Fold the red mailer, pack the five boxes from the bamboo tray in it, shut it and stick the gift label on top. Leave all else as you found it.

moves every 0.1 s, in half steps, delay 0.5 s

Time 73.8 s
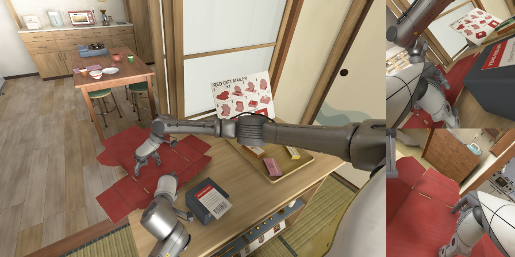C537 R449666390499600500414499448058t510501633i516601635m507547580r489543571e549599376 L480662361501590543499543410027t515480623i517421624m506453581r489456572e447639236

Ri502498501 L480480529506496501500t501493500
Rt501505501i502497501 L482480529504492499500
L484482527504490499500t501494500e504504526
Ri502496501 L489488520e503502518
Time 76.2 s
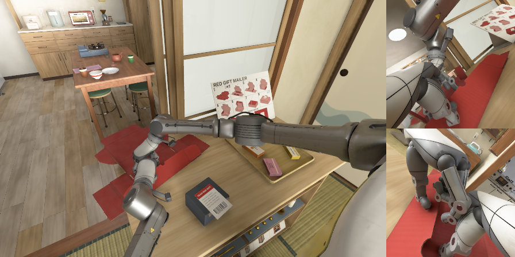C537 R448666390500600500414500449053t511504634i518600635m507547580r489543571e547599375 L458657381495581559506559419018t516472621i517422624m506453581r489456572e450641246

Rt499497500 L483544496498490500500t498513503
Rt500496500i501492501 L484540500t497517503
Rt499496500 L488526500t496521504
Rt499496499i501492500 L492496499t496525505e487494496
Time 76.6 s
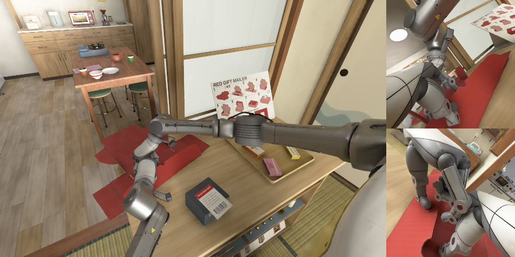C537 R448666390500600500414500448053t511504634i518600636m507547580r489543571e547599375 L457658381494581559508559420017t516471622i517422624m506453581r489456572e453643245

Rt499496499 L497466494t495527505
Rt499496499i501494500 L512450484496504499500t496524503
Ri501494501 L528450473490508498500
Ri501495501 L537466466486510498500t499505501
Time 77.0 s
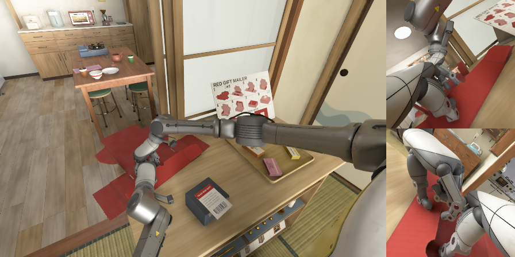C537 R448666390499600501414500448054t511503634i516600636m507547580r489543571e547599375 L456661380491581558512559420011t517465619i517421624m506453581r489456572e456645245

L537484464484510498500t501497501
Rt500498500i501496501 L526482456478514499500t501492500
L510472446471518498500t502487499
L497464438470522501500t502488498
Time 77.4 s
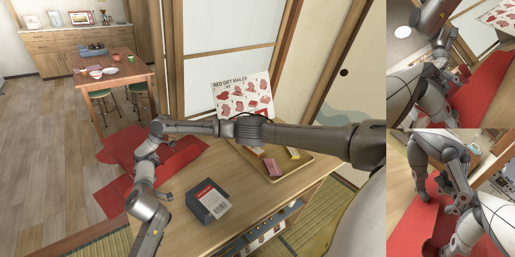C537 R448666390499600500414499448057t510500633i517599635m507547580r489543571e548599375 L457655378491582557512557419035t513488623i517421624m506453581r489456572e451642244

Ri500496501 L486462433468526503500t502491498
Rt500499501i500497501 L473470427469534509500
L464482423472540518500
L455500420480546525500t500499500
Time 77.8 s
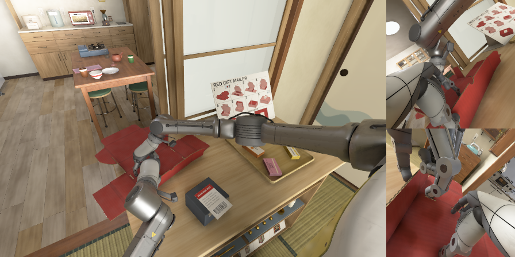C537 R448666390499600500414499448057t510500633i517599635m507547580r489543571e548599375 L464649369497589545505546411036t513489624i517421624m506453581r489456572e436630242

L452512422484550531500
Ri500498500 L450520423487552534500
Rt500499499 L452520426489548532500
L468514452491532520500
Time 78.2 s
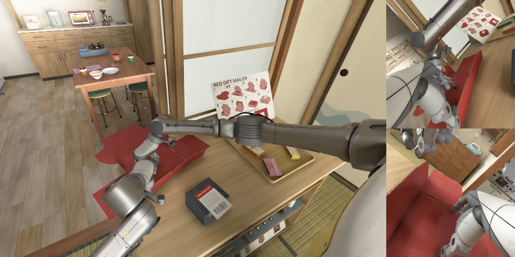C537 R448666390499600500414499448057t510500634i517600636m507547580r489543571e548599375 L460643354499596527485527405025t515478622i517421624m506453581r489456572e418604236

Ri500499501
L500502498
Ri499499501 L500500500498500500500
L498506500t500502500i500498500
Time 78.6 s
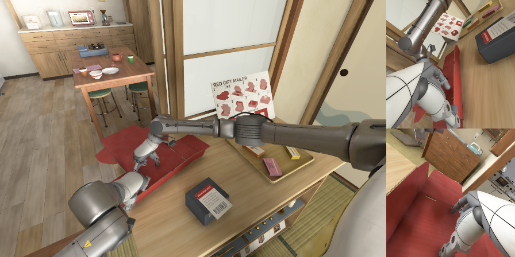C537 R448666390499600500414500448057t510501635i517600636m507547580r489543571e548599375 L451645340486597521453512413024t515478622i517421624m506453581r489456572e412586229

L492538503t499505501i499495501
L487572508e506540511
L478582516500502500500
L469568525
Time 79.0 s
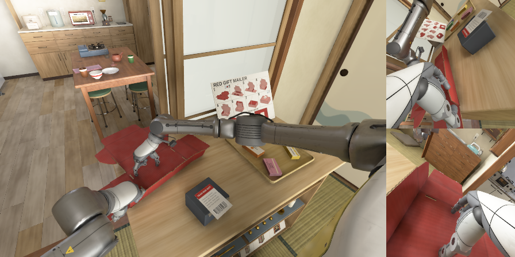C537 R448666390499600500415500448057t510501634i517600636m507547580r489543571e548599375 L447647334481596520441504420024t515478622i517421624m506453581r489456572e410577226

L459538539500504502500
Ri499500500 L455512549
L463496560497490496500
L481494562496470488500
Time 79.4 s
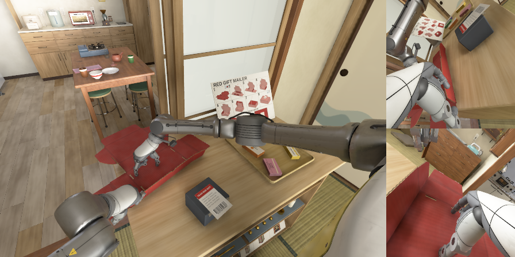C537 R448666390499600500415499448057t510501634i516600636m507547580r489543571e548599375 L446654334481596519440504420030t514481623i516417624m506453581r489456572e411581227

R508532501t500498500 L506490550495448481500
L524488535492432477500
Ri500500499 L532486525492422477500
L534486525495420479500
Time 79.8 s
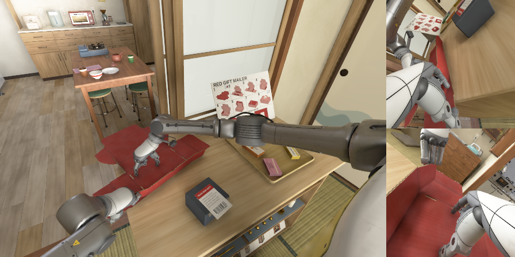C537 R448666390499600500415499448057t510501634i516600636m507547580r489543571e548599376 L438663341480596520439504421031t514482623i516416625m506453581r489456572e410584234

L538488524496418484500
Ri500501500 L540490524496418488500e551584553
Ri499501501 L542492524495416493500
L542492526495418497500i501500499
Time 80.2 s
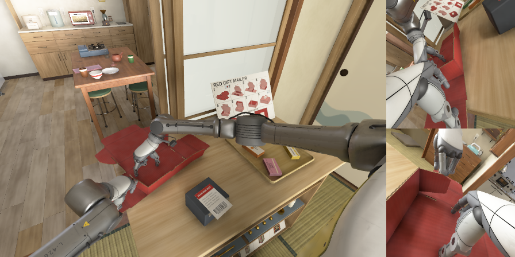C537 R448666390499600500415500448057t510501634i516600636m507547580r489543571e548599376 L439661351490599509474506404031t514482623i516416625m506453581r489456572e415598241

L543494532498426498500
L538496537500440502500
L529498546498466502500
L522500549498490502500i500500501
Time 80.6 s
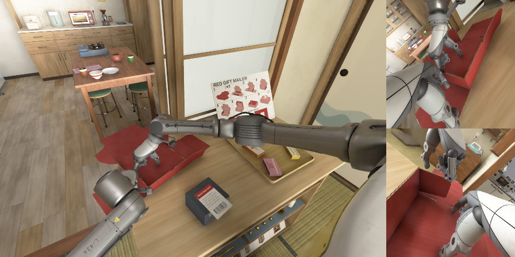C537 R448666390500600501415500448057t510501634i516601634m507547580r489543571e548599375 L445659355498600502524503403031t514482623i516416625m506453581r489456572e422612246

L509500535e505492536
L502500514500502502500t500499500
hold
hold
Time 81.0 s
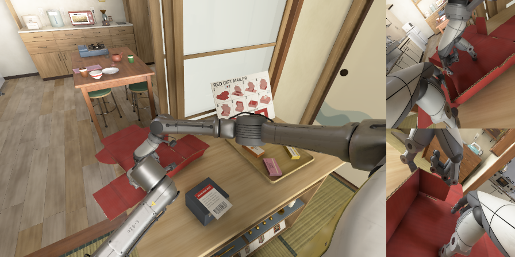C537 R448666390500600500415500448057t510501634i516601635m507547580r489543571e548599375 L454658362501600501571500430031t514482623i517417624m506453581r489456572e437626266

Rt500498499 L500502500t500498500m501501500
hold
hold
L498504500t500497499
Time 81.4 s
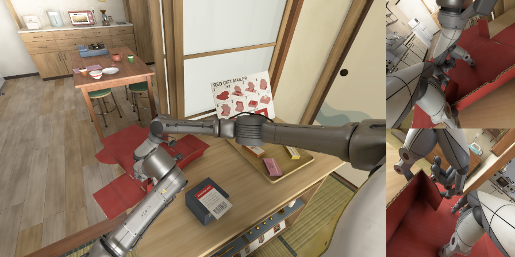C537 R448666390500600500415500448057t510501634i516601635m507547580r489543571e548599375 L456657368500600500572500431033t514484623i517416625m506453581r489456572e438625271

hold
hold
Lm499500500
Rt499497501
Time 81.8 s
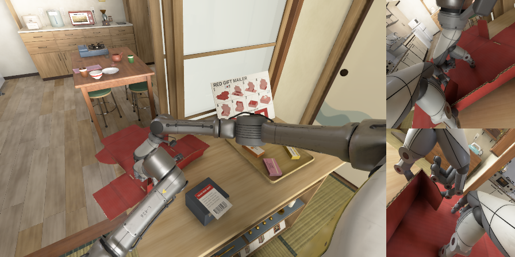C537 R448666390499600500415500448057t511501633i516601635m507547580r489543571e548599376 L456657368500600500572501430032t514483624i517417625m507453580r489456572e438625271

Ri499500501
Lt500499501i500502499
L502502502t500500501i500506499
L506502501i501509499
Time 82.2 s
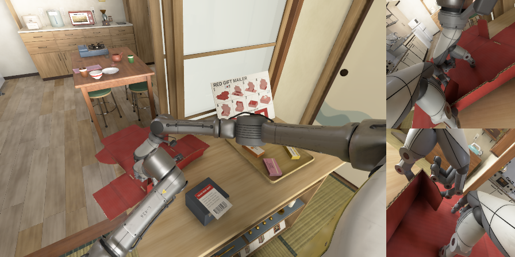C537 R448666390499600500415500448057t511501633i516601635m507547580r489543571e548599376 L456658368500600500572500430031t514482623i517417625m507453580r489456572e438625271

Rt500500499 L508502501i501511500
L509502503i501511500
Ri500500499 L507502503i501511500
Rt500501500 L506502501t500496499i500502498r500500499
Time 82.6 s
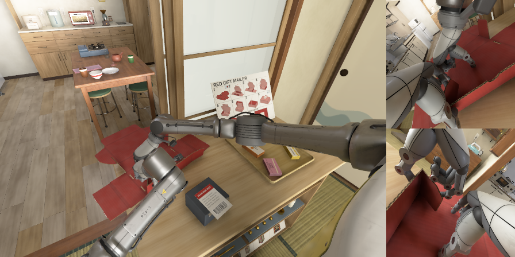C537 R449666390499600500415499448059t510499634i516601636m507547580r489543571e548599376 L456658368500600500572500430031t514482623i517417624m506453580r489456572e438625271

L506502501t500492499i500502497m500500497r500500497
Rt500502501 L506502501t500493499i500499498
L507500503t500494498i500503499m500500496r500500497
Rt500503501 L509500503t500494498i500505500m500500497r500500497
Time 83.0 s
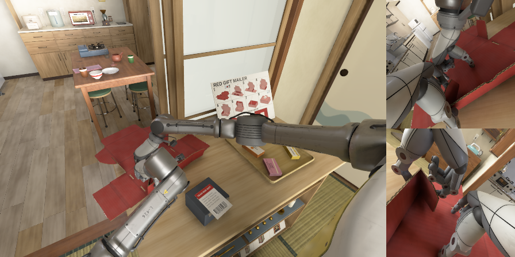C537 R449666390499600500415499448059t510499633i516602636m507547580r489543571e548599376 L458658368500600500572501430025t514483624i518428624m506454580r489456572e438626271

L509500503t500495498m500500497r500500497
Rt501504500i500499501 L506500501t500495499i501505499m500500497r500500497
Ri499498501 L506500501t500495500i501505499m500500497r500499497
L509500503t500495500i501505499m500500497r500499497
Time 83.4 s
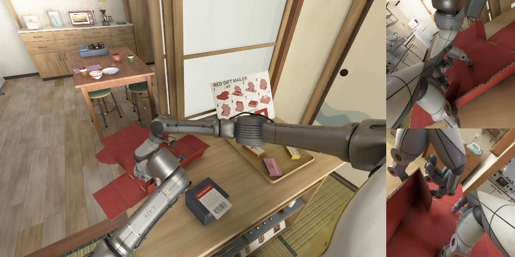C537 R448666390499600500415500448060t510499633i516602635m507547580r489543571e548599376 L459658368500600500572500430020t515479623i518431622m506454578r489456569e439626272

L509500503t499495499m500500497r500499497
Rt500504501 L504500501t499495499i500504499m500499497r500499497
Rt500505501i499497501 Lt499495499i500504499
Lt499496500i500503500r500499498
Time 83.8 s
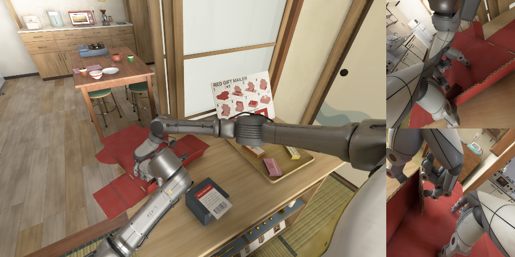C537 R449666390500600500414500448059t510499634i516602635m507547580r489543571e548599376 L461658368500600500572501430014t516475622i519435622m507454573r489456565e440627273

Lt499496500m500499499
Ri500496500 Lt499496500i500502500r500499500
Rt501506501 Lt499496499i500503499m500499500
Lt499496499i501504499
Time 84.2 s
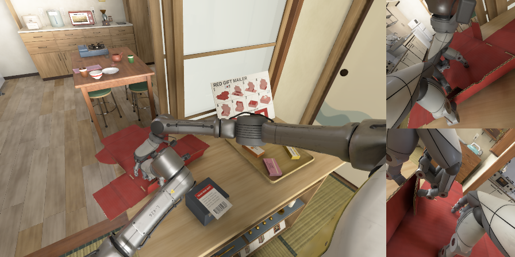C537 R449666390499600500415500448059t510499633i516602635m507547580r489543571e548599376 L462658368500600500572501430008t516471622i519439622m507453570r489455562e441627273

Ri499496501 Lt499496499
Lt499497499
Rt501507501i499495501 Lt499497499i500502500m500500501r500501501
Lt499497499i500501500m500500502
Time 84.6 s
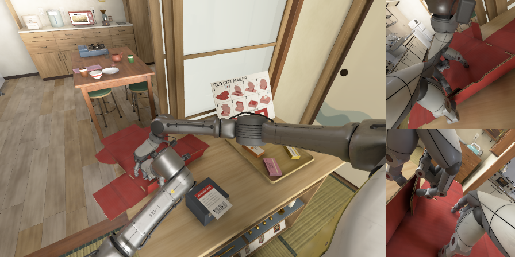C537 R449666390499600500415500448059t510500634i516602636m507547580r489543571e548599376 L462658368500600500572501430006t517469622i519441622m507452568r489454560e441627273

Lt499498500r500501502
Rt501508501 Lt499498500m500501503r500501502
Rt501508500i499494501 Lt499498500r500501502
L498500502t499498500i500501500m500500502
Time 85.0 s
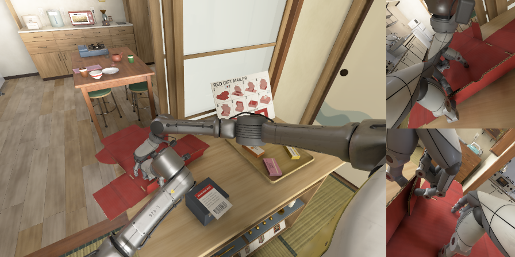C537 R449666390500600500415500448059t510500634i516602635m507547580r489543571e548599376 L462658368500600500572501430004t517467622i520443622m507452568r489454561e441627273

Rt501508500 L496480503t500499500m500499500
Rt501508501 L492456501t500500499i500499500m500499499r500499499
L488438500500504500500t500501500m500500498
Rt501508501 L481434497500508500500m500500499e471466507
Ri499493501 L461452484502528500500t500502500i500496500m500500501r500501501
Ri500493501 L440478467504550501500t499506500i498489501m500502504r500502504
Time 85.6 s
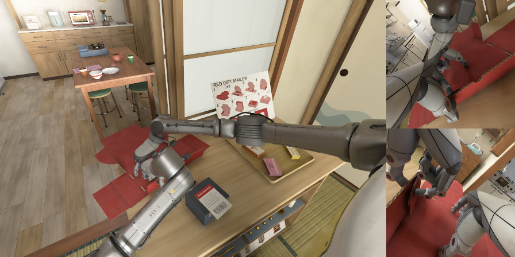C537 R449666390499600500415500448059t510500633i516602635m507547580r489543571e548599376 L462657368500600500572500430003t517468622i520443623m507453572r489455564e441627273

Rt502509501i500492501 L426492455506566501500t499509500i498485501m500502505r500501506
L424496451508570501500t498511500i497485501m500500506r500501506
L422496453510570500500i498489500m500499506r500500504
L422500455510570500500r500500503
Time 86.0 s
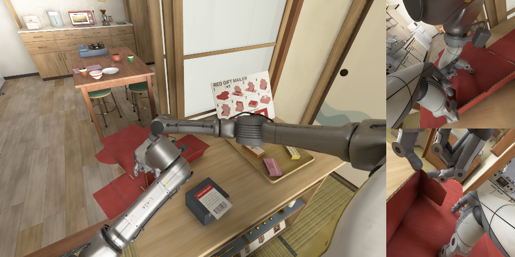C537 R449666390500600500415500448058t510500634i516602635m507547580r489543571e548599375 L458644367499600501565501424005t517469622i520441623m507452571r489455563e434620273

L423512459510570498500t500501500
L424526465512568498500t500499500r500500501
L425540473512562496500t500498500
L428548481511556494500t500497500
